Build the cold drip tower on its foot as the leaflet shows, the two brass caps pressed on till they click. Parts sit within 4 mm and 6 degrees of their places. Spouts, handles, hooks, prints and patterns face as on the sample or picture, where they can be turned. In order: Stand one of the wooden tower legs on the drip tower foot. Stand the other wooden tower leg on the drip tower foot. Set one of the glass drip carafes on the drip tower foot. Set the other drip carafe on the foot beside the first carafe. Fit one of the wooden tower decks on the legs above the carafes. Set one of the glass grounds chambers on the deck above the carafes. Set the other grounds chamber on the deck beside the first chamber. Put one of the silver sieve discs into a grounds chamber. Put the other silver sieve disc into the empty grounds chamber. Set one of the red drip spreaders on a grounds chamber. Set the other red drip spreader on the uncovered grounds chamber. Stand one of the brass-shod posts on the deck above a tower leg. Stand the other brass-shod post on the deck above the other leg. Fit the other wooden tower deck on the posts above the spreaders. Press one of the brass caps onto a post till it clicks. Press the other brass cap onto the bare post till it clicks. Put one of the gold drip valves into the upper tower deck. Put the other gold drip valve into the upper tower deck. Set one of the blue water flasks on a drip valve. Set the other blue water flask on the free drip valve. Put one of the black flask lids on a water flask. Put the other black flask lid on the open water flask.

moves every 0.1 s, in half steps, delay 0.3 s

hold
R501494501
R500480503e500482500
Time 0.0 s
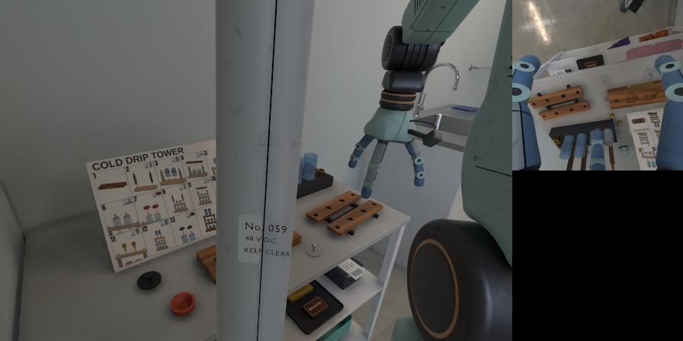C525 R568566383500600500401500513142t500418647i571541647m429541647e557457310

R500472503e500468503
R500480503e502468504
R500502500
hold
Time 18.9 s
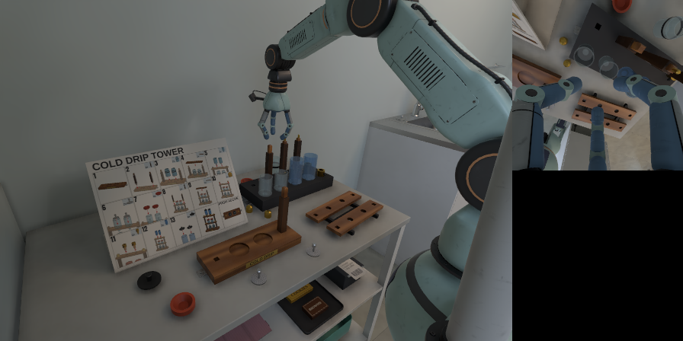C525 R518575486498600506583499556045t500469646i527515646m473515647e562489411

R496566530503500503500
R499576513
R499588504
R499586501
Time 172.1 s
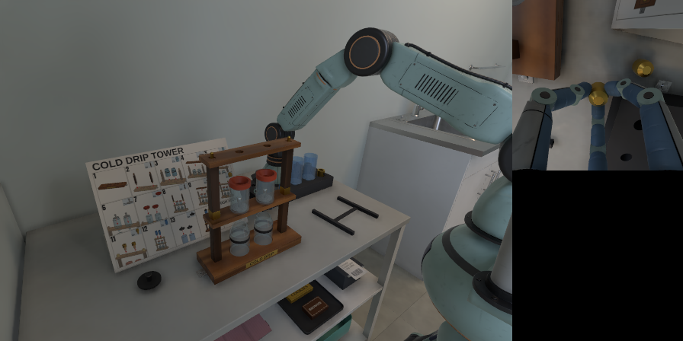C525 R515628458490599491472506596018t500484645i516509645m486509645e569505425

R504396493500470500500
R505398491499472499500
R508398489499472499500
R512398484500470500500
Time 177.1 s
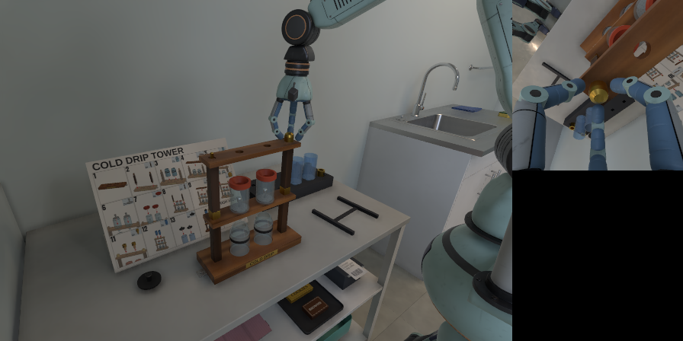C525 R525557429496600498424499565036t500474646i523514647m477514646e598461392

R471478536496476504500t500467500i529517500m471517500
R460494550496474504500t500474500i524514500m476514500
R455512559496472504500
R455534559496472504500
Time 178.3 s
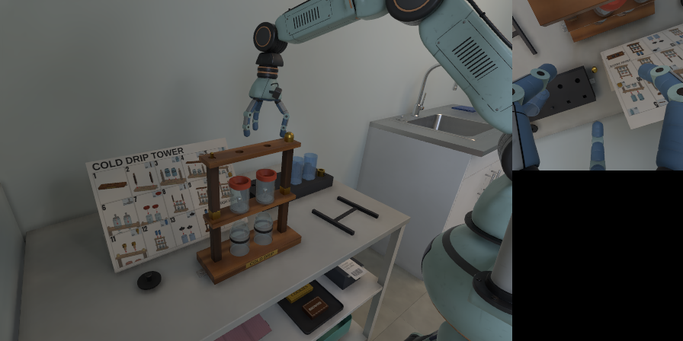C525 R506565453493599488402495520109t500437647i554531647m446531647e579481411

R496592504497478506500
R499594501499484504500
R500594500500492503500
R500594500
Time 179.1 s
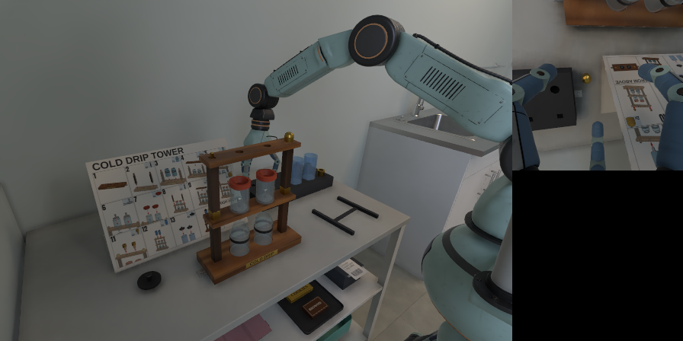C525 R502605458491598483401490492109t500437647i554531647m446531647e568502422

R500562500
R500544500
R500526500
R500510500
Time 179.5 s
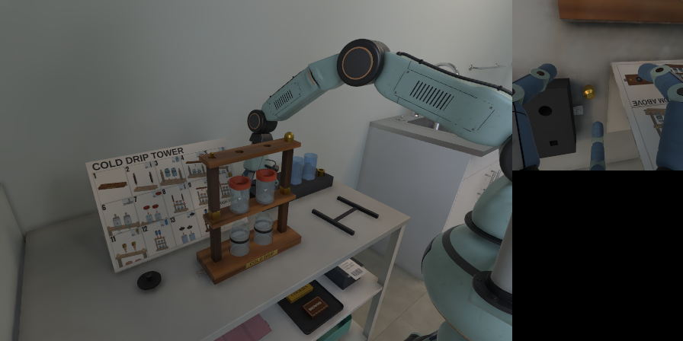C525 R502624458492598482401490492109t500437647i554531647m446531647e565514425

hold
hold
R503508503500494500500
R506516503500488500500
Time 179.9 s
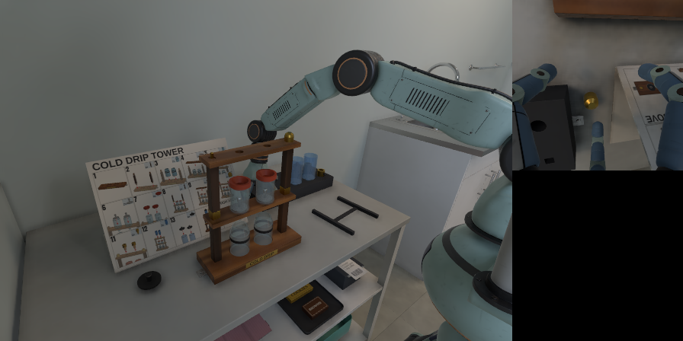C525 R502630458491598483401490492109t500437647i554531647m446531647e563518426

R506524506500484500500
R507528507500482500500
R507530504500488500500
R501524501
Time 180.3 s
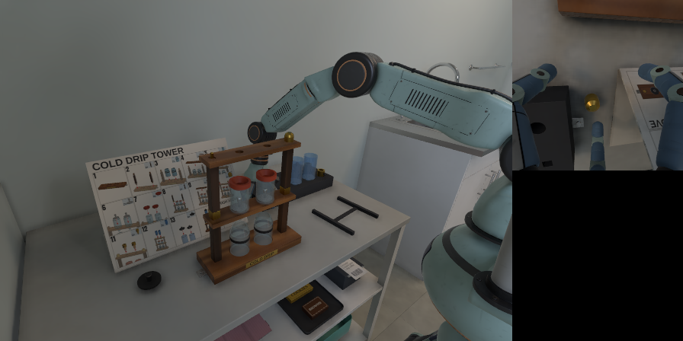C525 R503632458492598482401490488109t500437647i554531647m446531647e563519426

R500514500
hold
hold
Rt500505500i497498500m504498500
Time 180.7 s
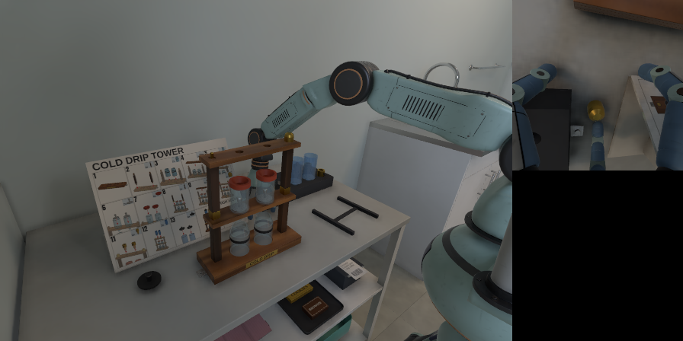C525 R504638459494598482403490479109t500437647i554531647m446531647e563524428

R501500499t500512500i488493500m513492500
Rt500504500i496498500m504498500
R501500499t500504500i494497500m506496500
Rt500497500i503502500m497502500
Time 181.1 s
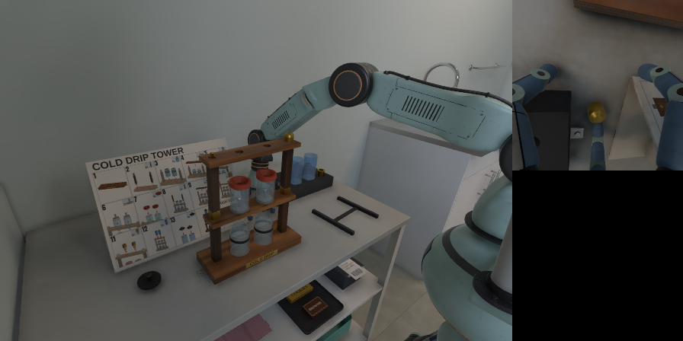C525 R504638459494598482403490479105t500440647i553530647m447531647e563525428

hold
Rt500501500i501500500m499500500
R501502499t500504500i492495500m507496500
Ri497498500m503498500
Rt500504500i496498500m505497500
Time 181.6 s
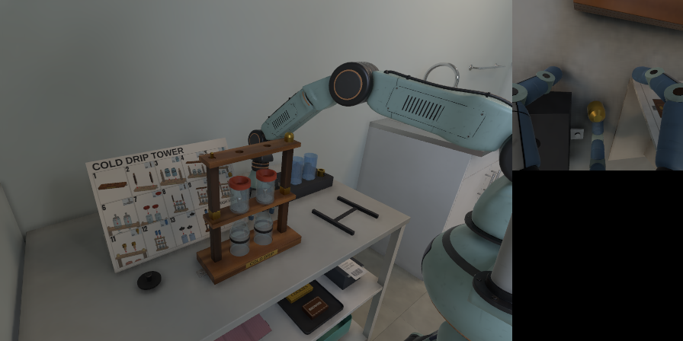C525 R504638459494598482403490479096t500443647i549528647m452528647e563524428

R501500499t500515498i484491497m517490497
Rt500525495i471484492m530483492
R501500499t500533491i462478485m538478485
Rt500491502i511506502m488507502
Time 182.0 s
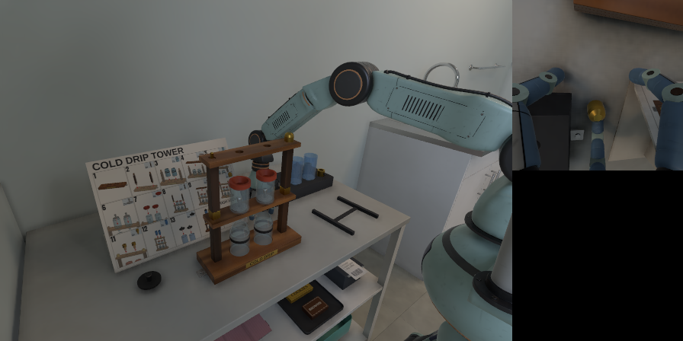C525 R504639459494598482403490479088t500447647i545526647m455526647e563524428

Rt500480504i523513506m475514506
Rt500476505i529517508m470517508
Ri513508501m487507501
Rt500498500m497502500
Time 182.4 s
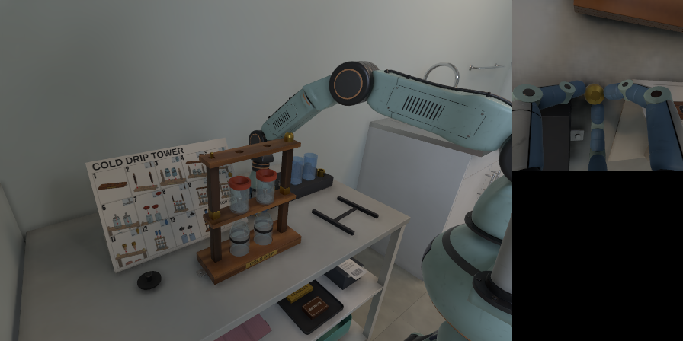C525 R505639458494598482403490479025t500474642i515509639m485509639e563524428

Ri499499500m501500500
R501500499t500509499i488493498m512493498
Rt500503500i498499500m503499500
Rt500513498i485491497m515491497
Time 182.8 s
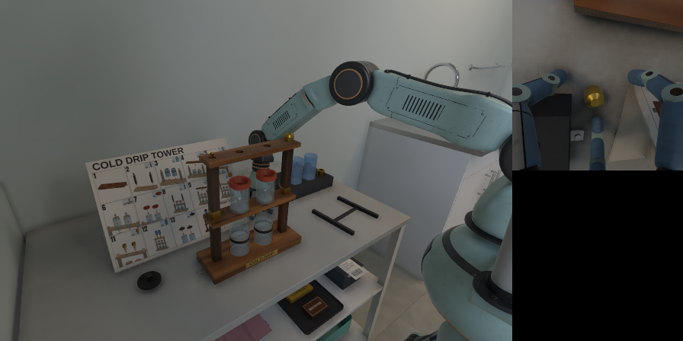C525 R505639458494598482403490479083t500450647i543525647m457525647e563524428

Rt500497501i504502501m496502501
Rt500497500
hold
hold
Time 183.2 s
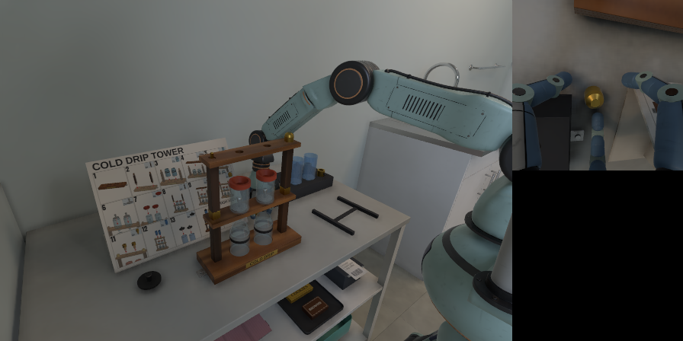C525 R505639458494598482403490479063t500459646i533519646m466520646e563524428

Rt500499500i502501500
hold
Rt500501500i499499499m501500499
R501502499t500507499i490494498m509495498
Rt500501500i499499500m501499500
Rt500511499i487493498m514492498
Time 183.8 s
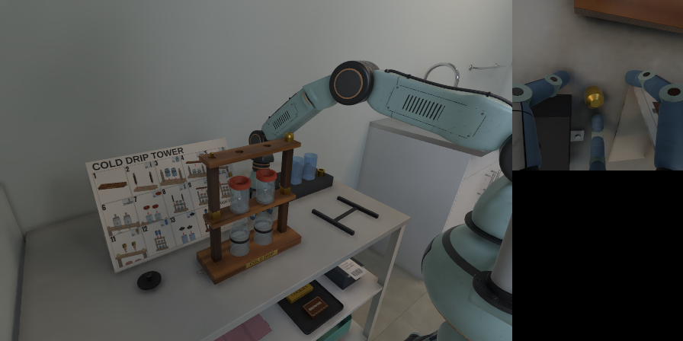C525 R505639458494598482403490479077t500453646i540523647m460523647e563524428

Rt500500501i500500501m500500501
R501500499t500504500i495497500m505497500
Rt500497501i505503501m495503501
hold
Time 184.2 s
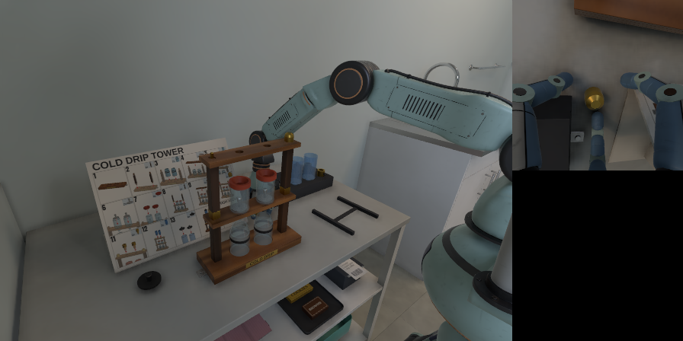C525 R505639458494598482403490479060t500460646i532519646m467519646e563524428

Rt500498500
hold
Rt500501500i499500500m501499500
Rt500508499i491495498m509495498
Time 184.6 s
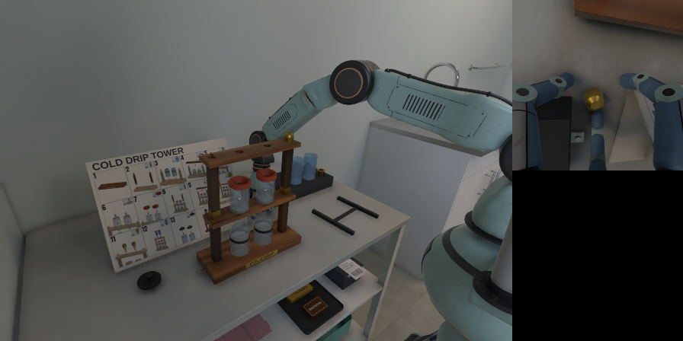C525 R505639458494598482403490479065t500459647i535520646m465520647e563523427

R501500499t500503500i498499500m502499500
Rt500511498i487492497m513493497
Rt500498500i503502501m497502501
Rt500500501i500500501m500500501
Rt500497501i505503501m496502501
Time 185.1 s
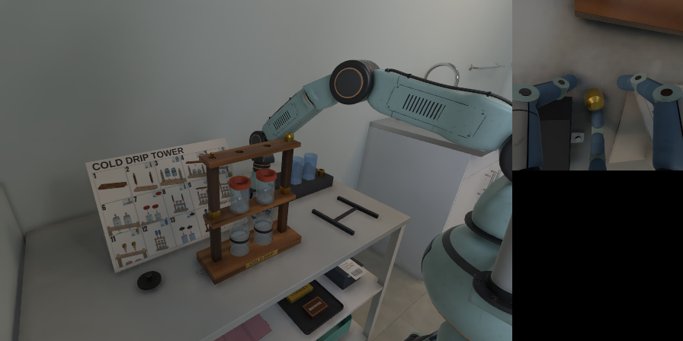C525 R505639458494598482403490479056t500463646i531518646m469518646e563523427

R503500500i501500500
Rt500508498i490494497m510494497
R501500499t500503500i498499500m502499500
Rt500511497i488493496m513493496
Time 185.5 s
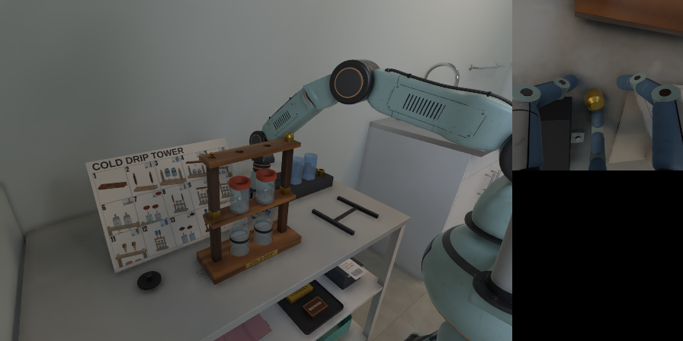C525 R505639458494598482403490479055t500464647i531518646m469518646e563523427

Rt500498501i503502502m497502502
Rt500499501i502501501m498501501
R501502499t500497501i504502502m496502502
Rt500500501i501501501
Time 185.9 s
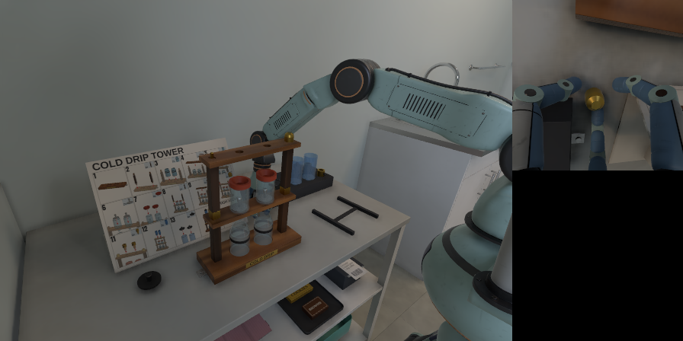C525 R506639457494598482403490479039t500471645i523513644m477514645e563523427

hold
hold
hold
hold
R499502507t500506500i496497500m504498500
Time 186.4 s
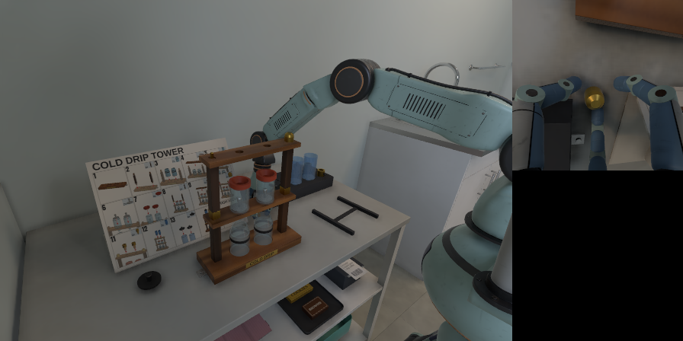C525 R506639457494598482403490479046t500469647i527516647m473515646e563523427

R497502514
Rt500506500i496497500m504498500
R499502504t500506500i495498500m504498500
Rt500506500i495498500m504498500
Rt500506500i495498500m504498500
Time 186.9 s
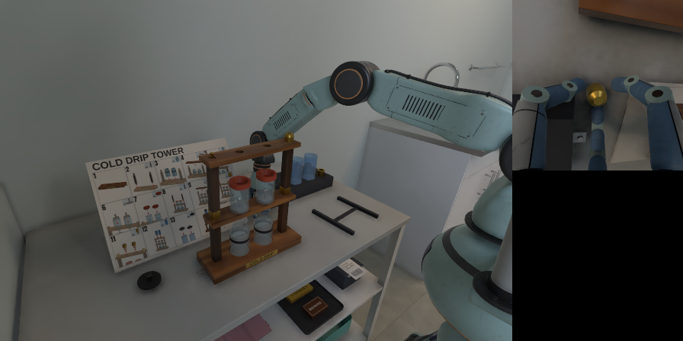C525 R506639459494598482403490479038t500474647i524513647m476514646e563524428

Rt500506500i496497500m504497500
Rt500506500i496497500m504497500
Rt500503500i496497500m504497500
Rt500502499i498499499m501499499
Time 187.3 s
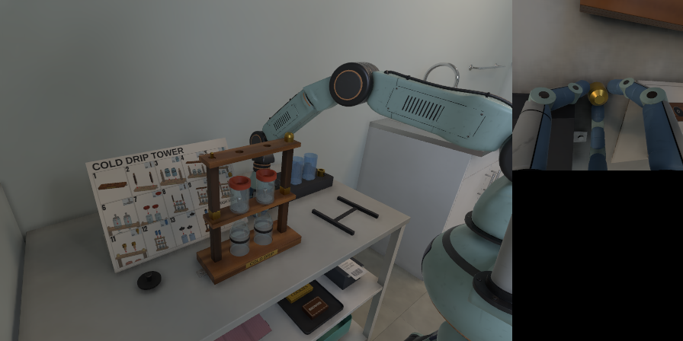C525 R506640459494598482403490479026t500481647i519511647m480512646e563525428

R499498499t500513493i484490491m515491492
R501488499t500524485i471483479m528484480
R500470500t500531479i464479469m536479470
R499446499i465479470m535480471
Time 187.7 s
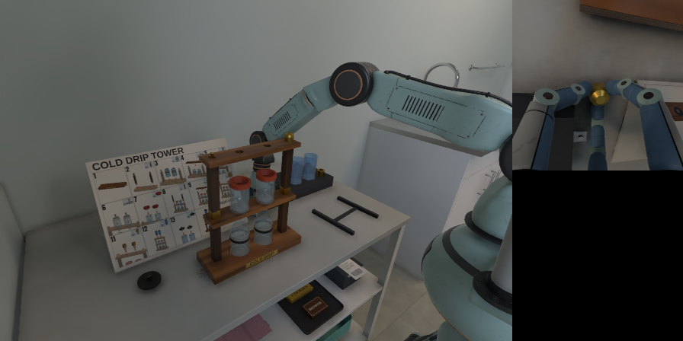C525 R505639459494598482403490479022t500483647i517510647m482510647e563524428

R493426496t500529481
R484410490500502500500i466478471
R480404486t500528482
R474400484499504499500
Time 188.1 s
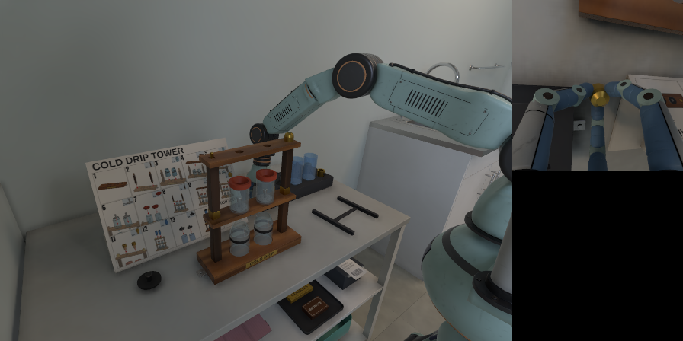C525 R505631459493598482403490479018t500486645i515510646m483510646e564520427

R471400481
R468402478500504500500
R467404477
R465406472500502500500
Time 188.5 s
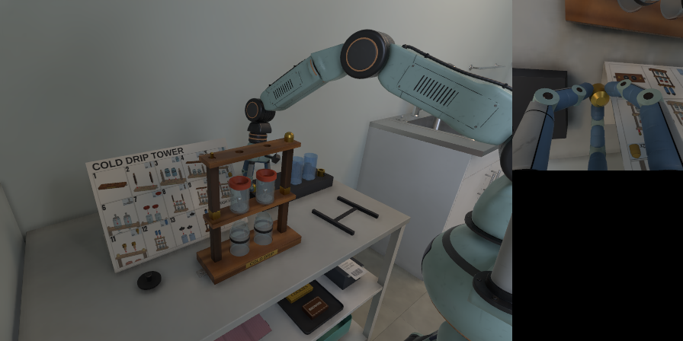C525 R500610456493598482402490482018t500486646i515510646m483510645e566508423

R465408470499504499500
R464410465
R465412458500502500500
R468418447500504500500
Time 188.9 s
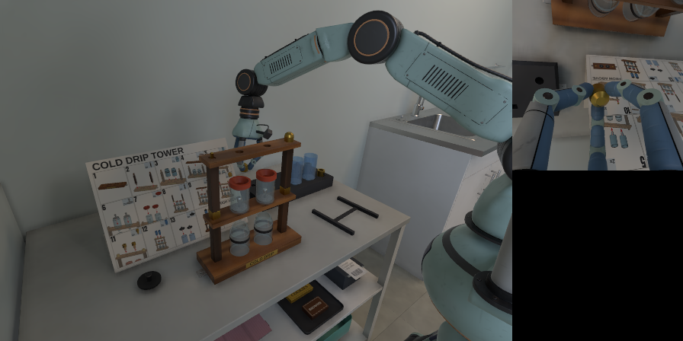C525 R493589450493598482402490484018t500486646i515510646m483510645e566500417

R470426436
R476438424499502501500
R478442416499504501500
R483444411
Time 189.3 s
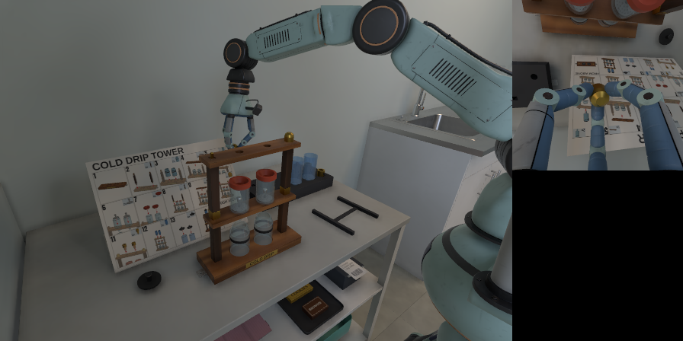C525 R486571440493598483401490486018t500486646i515510646m483510645e566495411

R484446413500502500500
R485448411500504500500
R485454411
R487468415499502499500
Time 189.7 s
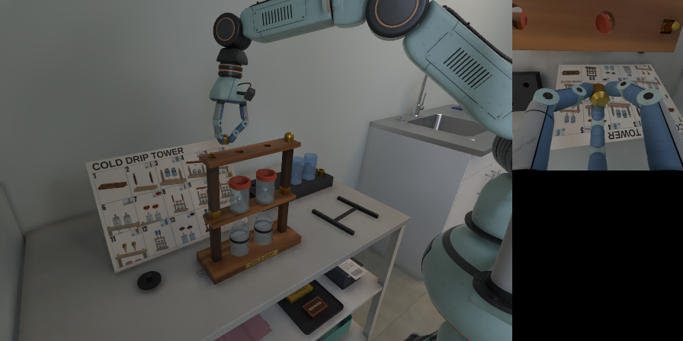C525 R482558421492598483401490489018t500486646i515510646m483510645e566487401

R488484422499502499500
R489498442499502501500
R492506465499502501500
R498506484
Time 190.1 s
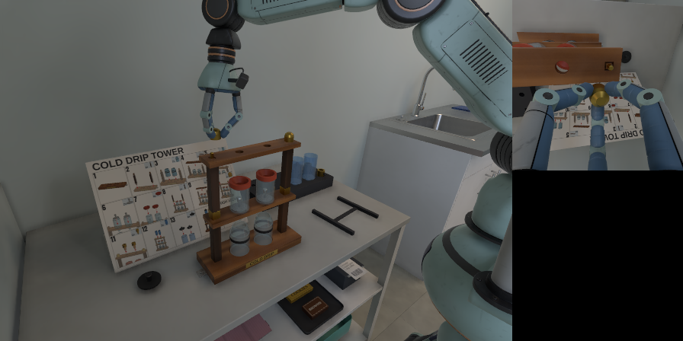C525 R479550403492598483401490491018t500486646i515510646m484510645e567482392

hold
R500500500
hold
R500502500i466478471m536481472
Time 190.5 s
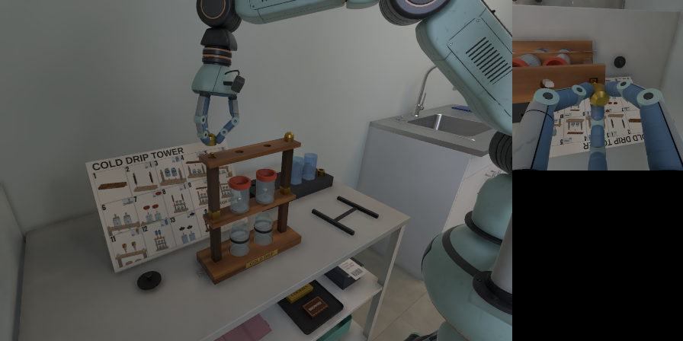C525 R477550396491598482401490492018t500486646i515510646m484510645e567481388

R503510500501500501500
R504518498503500503500
R504522498
R503520500
R501518501
R500518500
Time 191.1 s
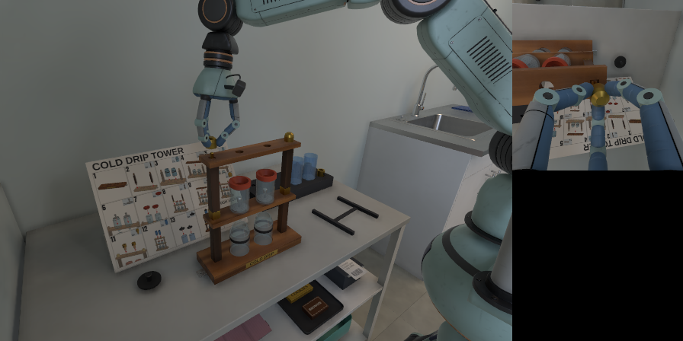C525 R478553396490598483401489492018t500486646i516509646m484510645e568480388

R500518500
R500520500
R500518500
R500524500
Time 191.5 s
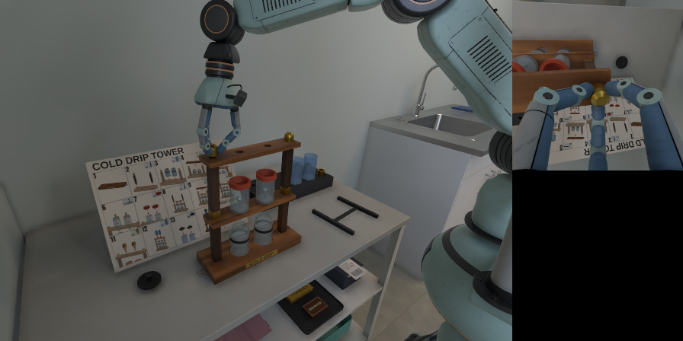C525 R478557396490598484401489492018t500486646i516509646m484510645e568480388

R499530499
R499532499i465480471m533478473
R499532499
hold
